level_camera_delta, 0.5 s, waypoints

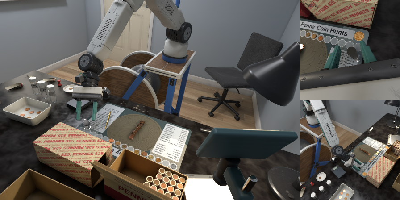R -209 483 573, 5 69 -72, -100 0 -7, 48. Camera 538, 5 55 83, 100 -10 0

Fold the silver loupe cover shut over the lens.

R496444542500500500500
